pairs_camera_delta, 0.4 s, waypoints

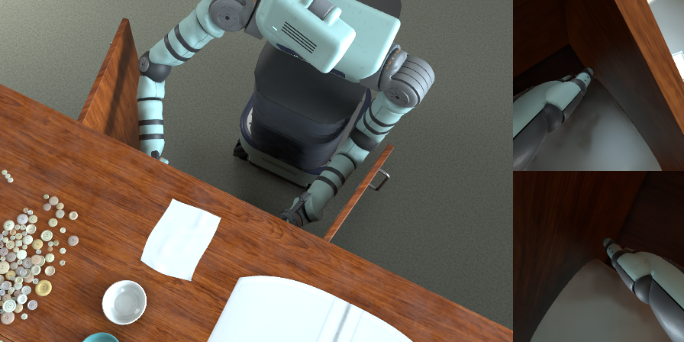R -226 106 1451, 74 33 -58, -63 66 -42, 21, tips 47 87 62, 23 121 81, 1 120 94. L -12 158 1431, -91 -16 -37, -1 -90 43, 20, tips 47 -87 63, 23 -120 81, 2 -120 94. Camera 2067, 6 -35 -93

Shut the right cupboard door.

R: position x=+3 y=-70 z=+35 rotation rx=+3.8 ry=+8.1 rz=+2.6 grip=+4 thumb thumb_x=+0 thumb_y=+0 thumb_z=+0 index index_x=+0 index_y=+0 index_z=+0 middle middle_x=+3 middle_y=+9 middle_z=-9 | L: position x=+26 y=-80 z=+23 rotation rx=-1.5 ry=+1.1 rz=+7.7 grip=+4 thumb thumb_x=+0 thumb_y=+0 thumb_z=+0 index index_x=+0 index_y=+0 index_z=+0 middle middle_x=+1 middle_y=-9 middle_z=-8
